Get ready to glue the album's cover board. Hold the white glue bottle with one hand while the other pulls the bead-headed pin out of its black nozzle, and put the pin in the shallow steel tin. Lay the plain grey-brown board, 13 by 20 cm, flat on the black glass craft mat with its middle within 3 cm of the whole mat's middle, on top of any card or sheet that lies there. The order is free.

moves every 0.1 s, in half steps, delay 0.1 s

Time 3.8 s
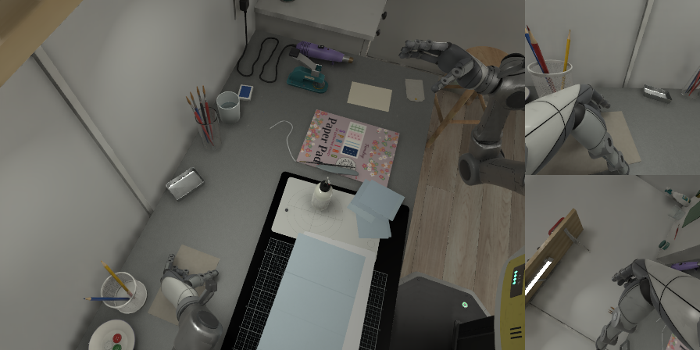C561 R587652398407487465465497594104t509490633i525612635m507613635r489613631e663743385 L452737310523572566595497470074t509510633i516388634m506453581r489457571e530713214

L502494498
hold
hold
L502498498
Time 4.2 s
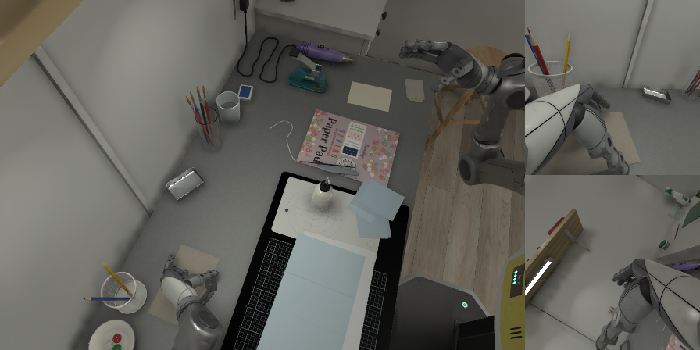C561 R586652398407487465465497594104t509490633i525612635m507613635r489613631e663743385 L452736309523572566595497470074t509510633i516388634m506453581r489457571e530713214

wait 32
L495500481
L486504462
L481506452500502502500
R502498498 L481506454e503504495
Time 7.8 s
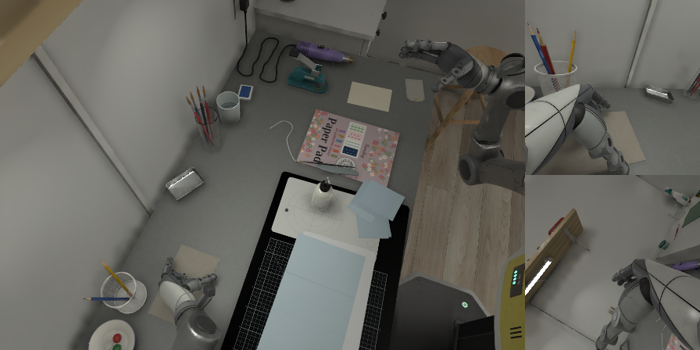C561 R587652398407487465465497594104t509490633i525612635m507613635r489613631e663743385 L450737305523572566595497470074t509510633i516388634m506453581r489457571e530713211

L486504464
L492504473
L496500484
hold
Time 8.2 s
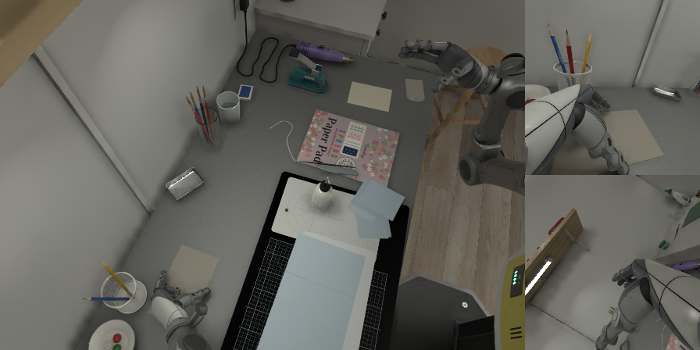C561 R587652398407487465465497594104t509490633i525612635m507613635r489613631e663743385 L447738298523572565595498469074t509510633i516388634m506453581r489457571e531713210

L500498498
hold
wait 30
L502502498
L499506496502498500500
